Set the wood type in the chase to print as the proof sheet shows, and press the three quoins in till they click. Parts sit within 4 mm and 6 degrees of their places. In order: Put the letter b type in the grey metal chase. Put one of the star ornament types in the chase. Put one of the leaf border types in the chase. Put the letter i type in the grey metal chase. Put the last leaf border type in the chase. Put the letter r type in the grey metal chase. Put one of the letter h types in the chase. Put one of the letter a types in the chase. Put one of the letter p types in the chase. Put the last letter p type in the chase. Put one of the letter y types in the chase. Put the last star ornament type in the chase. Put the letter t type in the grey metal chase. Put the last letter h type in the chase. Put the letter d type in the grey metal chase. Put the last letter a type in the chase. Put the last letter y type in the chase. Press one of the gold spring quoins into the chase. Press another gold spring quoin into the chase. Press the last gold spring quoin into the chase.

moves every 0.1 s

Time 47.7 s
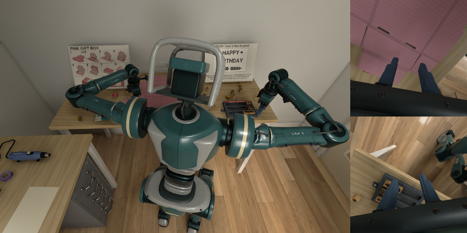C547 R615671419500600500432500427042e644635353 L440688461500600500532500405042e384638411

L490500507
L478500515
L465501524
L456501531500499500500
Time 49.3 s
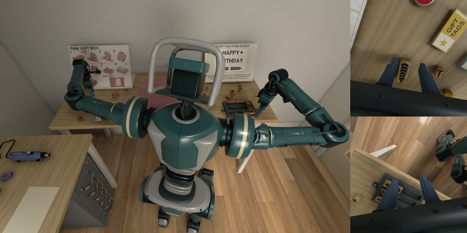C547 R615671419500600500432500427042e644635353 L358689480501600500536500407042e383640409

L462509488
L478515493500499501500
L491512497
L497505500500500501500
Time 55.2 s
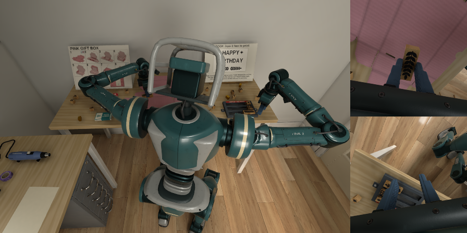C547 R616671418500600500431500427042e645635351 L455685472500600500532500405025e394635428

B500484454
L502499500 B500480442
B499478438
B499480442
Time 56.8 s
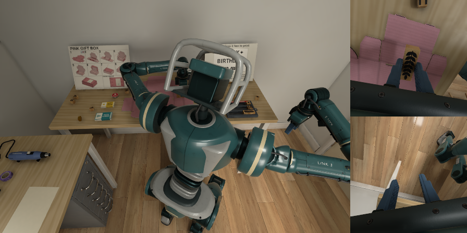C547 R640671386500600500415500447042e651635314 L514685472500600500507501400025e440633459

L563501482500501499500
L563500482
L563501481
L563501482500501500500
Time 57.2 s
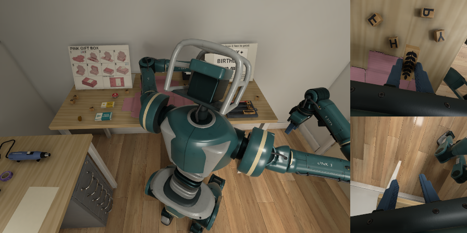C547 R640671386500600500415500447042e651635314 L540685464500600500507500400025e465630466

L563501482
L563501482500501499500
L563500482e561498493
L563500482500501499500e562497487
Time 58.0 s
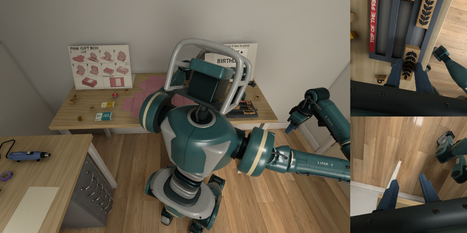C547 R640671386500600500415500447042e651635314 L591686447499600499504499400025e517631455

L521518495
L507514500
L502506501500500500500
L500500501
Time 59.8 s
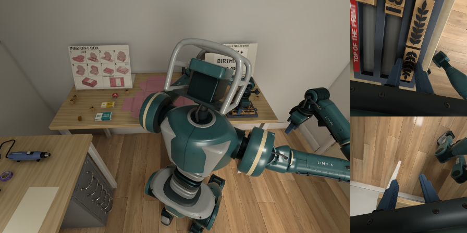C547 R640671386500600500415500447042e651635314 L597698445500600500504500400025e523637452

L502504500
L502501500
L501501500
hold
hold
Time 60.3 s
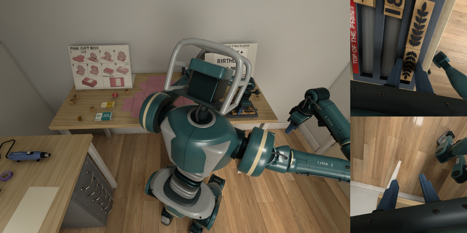C547 R640671386500600500415500447042e651635314 L598698445499600500504500400025e523637452

L500501500500500500510
L500501500500500500507
hold
hold
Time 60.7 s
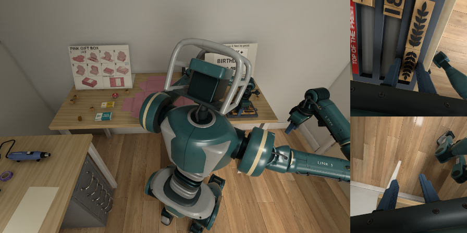C547 R640671386500600500415500447042e651635314 L598698445499600500504500400032e523637452

L500496500
L500490500
L494482502500499500500
L484476504500497500500
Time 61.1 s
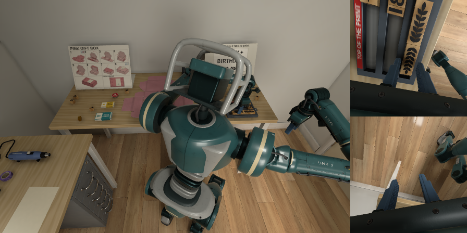C547 R640671386500600500415500447042e651635314 L596693445499600500505500400032e522635452

L467478508500495500510
L449488512500492500500
L437497514500491500500
L433500515499490500500
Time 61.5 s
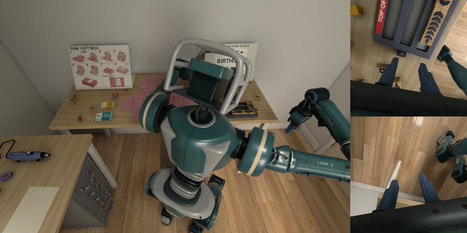C547 R640671386500600500415500447042e651635314 L574689451500600501516500401042e504631462

L433499515499490501500
L433499515499489501500
L432500515500489501500
L432500515500490501500e432498496
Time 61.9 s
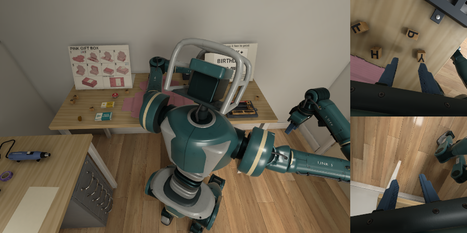C547 R640671386500600500415500447042e651635314 L546688458500600500531500405042e475630467

L433500515500490501500
L433500515499490501500
L432499515499490501500
L432499515500490501500
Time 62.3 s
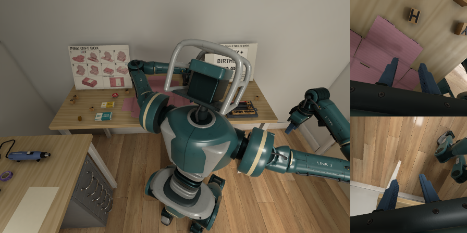C547 R640671386500600500415500447042e651635314 L519688465500600500544500410042e447632462

L433500515500490501500
L434500515500490501500
L441500513500491501500
L453500511500493500500
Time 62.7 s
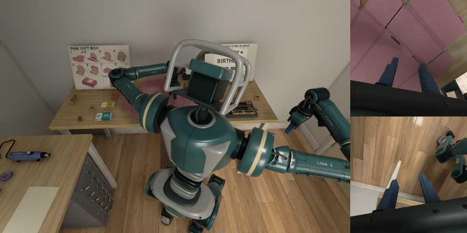C547 R640671386500600500415500447042e651635314 L493688472500600500556500417042e424637448

L470500507500495501500
L486500503
hold
L500500500500500500500
hold
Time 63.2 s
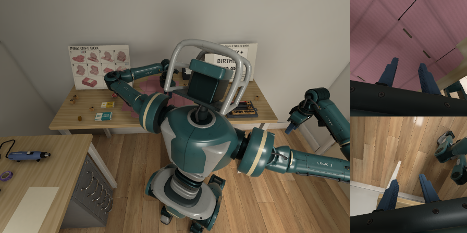C547 R640671386500600500415500447042e651635314 L488688473500600500559500419042e419638443

B500502503
B502508511
B504516523
B506523534
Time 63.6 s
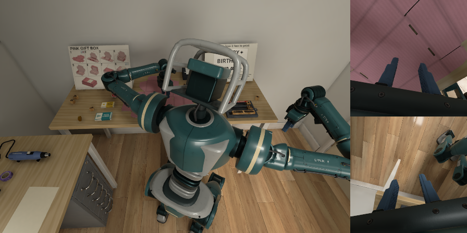C547 R638671389500600500417500445042e650635320 L484687473500600500560500420042e414638442

L499501501 B507529542
B508532546
B508533548
B507531545
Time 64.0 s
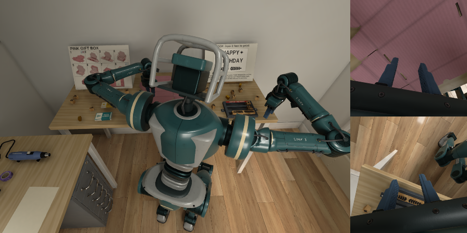C547 R620671415500600500425500434042e643635346 L456688477500600500571500430042e393638436

B506527539
B505520530
B503513520
hold
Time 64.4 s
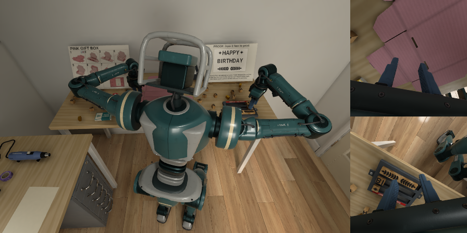C547 R606671431500600500432500427042e635635364 L437688476500600500577500437042e378638430

hold
hold
hold
hold
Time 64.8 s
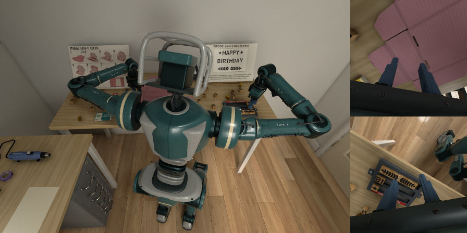C547 R606671430500600500432500427042e635635364 L437688476500600500577500437042e378638429

L498489501
L493479503500499500500
L475482509500496500500
L455493516500493500500
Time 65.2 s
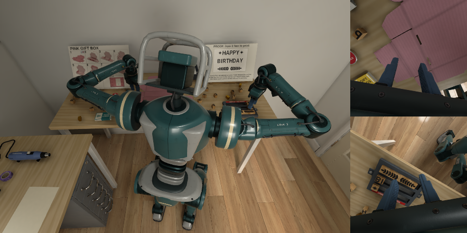C547 R606671430500600500432500427042e635635364 L433682478500600500579500438042e377638428

L443499519500492500500
L441500520500492500500
L441501520500491501500
L441501521500491501500
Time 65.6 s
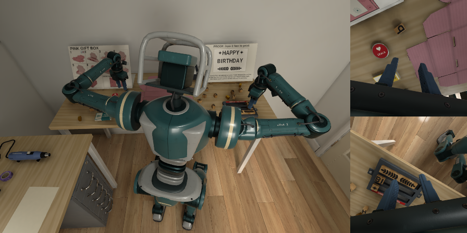C547 R606671430500600500432500427042e635635364 L412681486501600500585499447042e374640421

L441500520500491501500
L440500517500491501500
L439500510500491501500
L439500502501491501500
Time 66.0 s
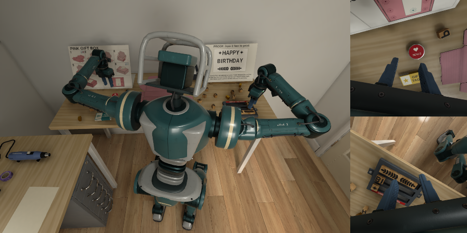C547 R606671430500600500432500427042e635635364 L384681494501600499592499460042e374640421

L440500491501491501500
L440500483500492501500
L441500478500492501500
L442500476500491501500
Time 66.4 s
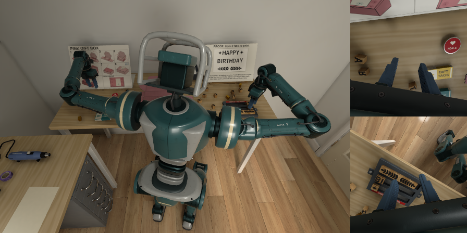C547 R606671430500600500432500427042e635635364 L359681489501600500596499472042e373641417

L443500475500491501500
L444500475500491500500
L445501475500492500500
L450504478500493501500
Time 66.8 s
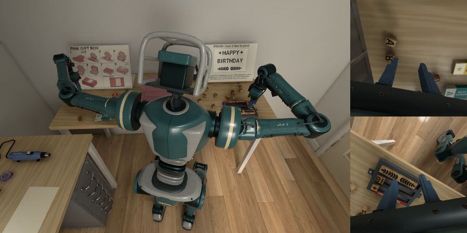C547 R606671430500600500432500427042e635635364 L334682479501600500599499485042e373641416

L464513484500495501500
L479522492500497501500
L490527497
L497525499
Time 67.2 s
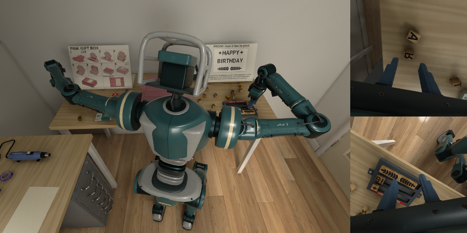C547 R606671430500600500432500427042e635635364 L324690475501600500600499490042e374641420

L500515500500500501500
L500505500
hold
L500500500
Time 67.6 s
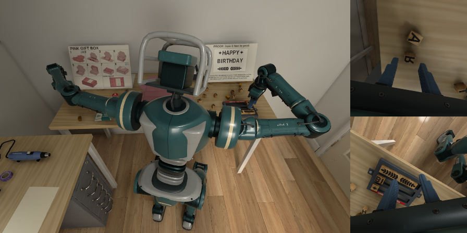C547 R606671430500600500432500427042e635635364 L324694475500600500600500490042e373642419

hold
hold
L501500500
L502500501
hold
L500500500
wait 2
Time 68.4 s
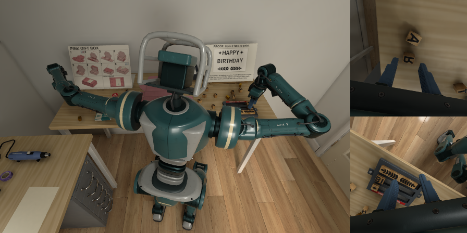C547 R606671430500600500432500427042e635635364 L324694475500600500600500490042e373642418

L500507500500499500497
L500513499500499500493
L499515499500499500500
L499513499
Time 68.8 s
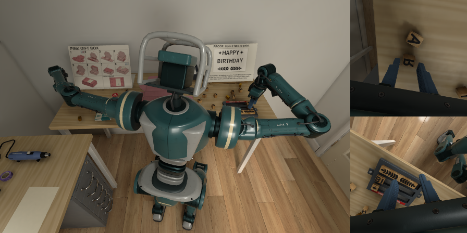C547 R606671430500600500432500427042e635635364 L324698475500600500600500491035e373643418

L500508500
hold
hold
L500500500500500500484
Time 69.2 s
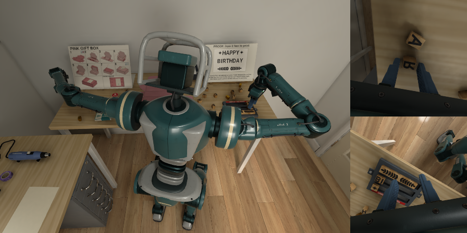C547 R606671430500600500432500427042e635635364 L324700475500600500600500492035e373643418

L500501500
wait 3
L500501500500500500493
L500501500500500500504
L500499500
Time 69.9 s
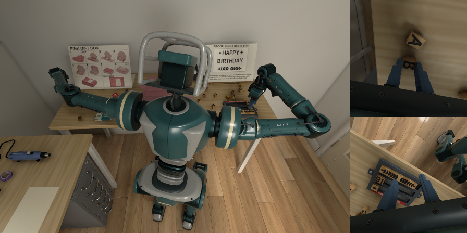C547 R606671430500600500432500427042e635635364 L324700475500600500600500492025e373643418

L500488500
L500474500
L501462500
L503458502
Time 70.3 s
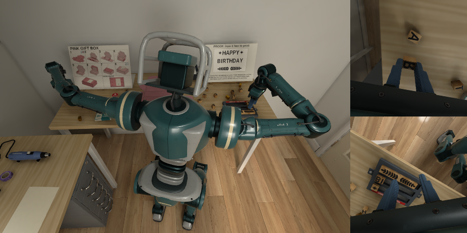C547 R606671430500600500432500427042e635635364 L324688475500600500600500492025e373642418

L515463508500502500500
L530472514499505500500
L545484520499507500500
L555495525500509499500
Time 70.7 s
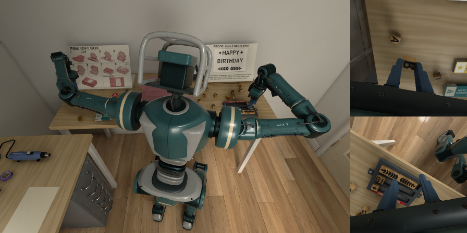C547 R606671430500600500432500427042e635635364 L338678481499600500599501484025e373641416

L559500527500509499500
L560501527500509499500
L561501527500509499500
L561501525500510499500
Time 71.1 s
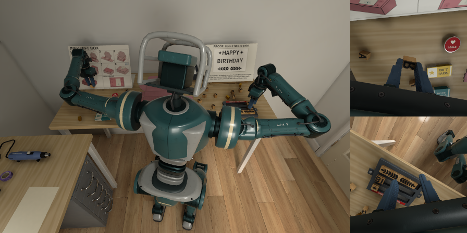C547 R606671430500600500432500427042e635635364 L364678491499600500596501471025e373641418

L563501519500510499500
L564500510500510499500
L564500499500510499500
L563500489500509499500
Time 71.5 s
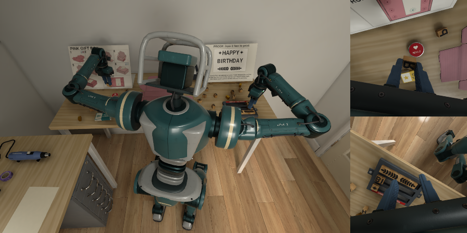C547 R606671430500600500432500427042e635635364 L390678493499600500590501457025e374641421

L563500482500509499500
L562500479500509499500
Re499500500 L561500478500509499500e502496505
L561500478499509499500
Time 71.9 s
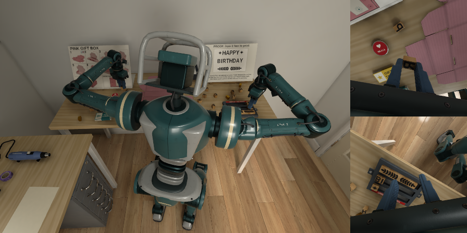C547 R606671430500600500432500427042e635635364 L416678483499600501584501446025e374641422

L559502479499509499500
L553506481499508499500
L537513487500506499500
L520519493
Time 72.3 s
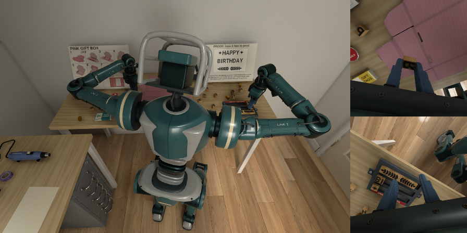C547 R606671430500600500432500427042e635635364 L434682476499600500578500438025e377640428

L507515497500501499500
hold
hold
hold
B500498498
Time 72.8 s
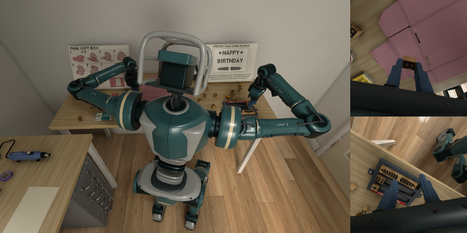C547 R606671430500600500432500427042e635635364 L435685475500600500578500437025e377641428

B501494494
B503488488
B505481482
B506475477
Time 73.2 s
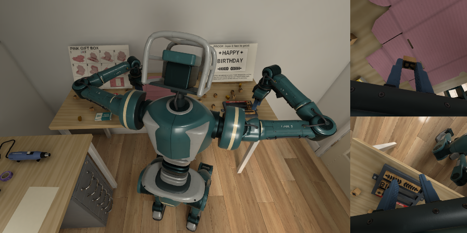C547 R611671428500600500430500428042e640635360 L441685477500600500576500436025e384641432

B507470473
B508467469
B508465467
B508464466
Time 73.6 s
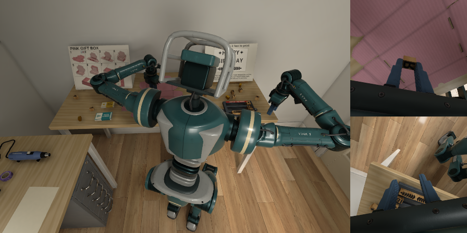C547 R632671417500600500424500435042e653635347 L467685482500600500570500429025e404641442

B508465467
B508467468
B507470471
B506474475
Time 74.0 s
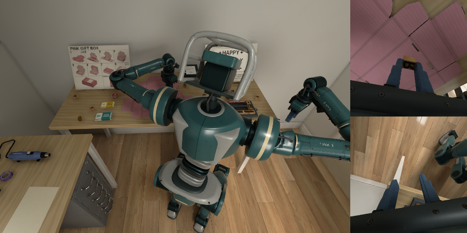C547 R650671404500600500418500443042e664635333 L493685484500600500563500422025e426641450

B505479480
B504485486
B502491492
hold
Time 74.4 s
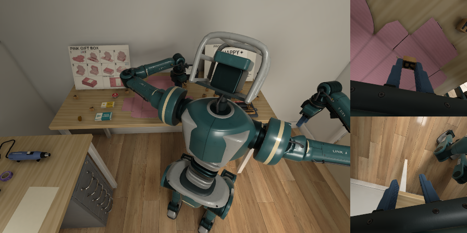C547 R659671397500600500415500447042e670635325 L505685484500600500559500420025e437641453

hold
hold
hold
hold
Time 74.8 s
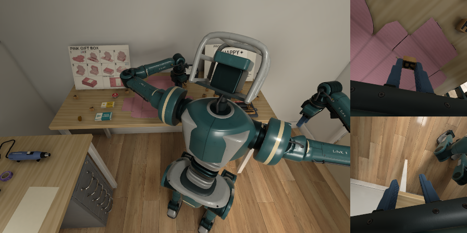C547 R659671397500600500415500447042e670635325 L505685484500600500559500420025e437641453

L512500497500502500500
L526500494500504500500
L542501491500507500500
L553501488500508500500
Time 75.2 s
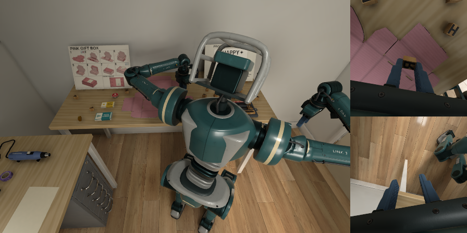C547 R659671397500600500415500447042e670635325 L512685482500600500556500417025e443641460

L559501487500509500500
L561500486500510499500e552498533
L561501486500510499500e555497529
L561501486500509499500e557495524
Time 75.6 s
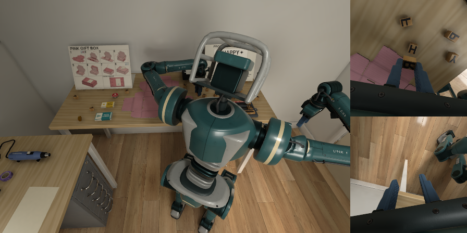C547 R659671397500600500415500447042e670635325 L540685475500600500542500409025e465640473

L561501487500509500500
L561501487500510500500
L561500486500510499500
L560501486500509499500
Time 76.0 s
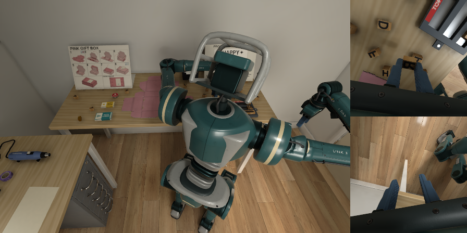C547 R659671397500600500415500447042e670635325 L565685468499600500530500404025e492639479

L561501487500509499500
L561501487500510499500
L561501487501510499500
L560501487501510499500
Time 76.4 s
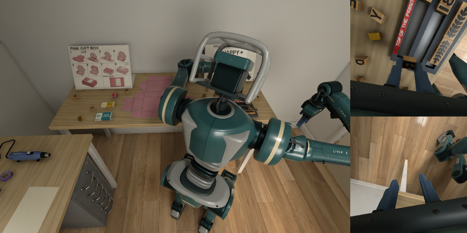C547 R659671397500600500415500447042e670635325 L591686462500600499516500401025e518639476

L557503488501509499500
L550506489500508499500
L534513493500506500500
L518519497
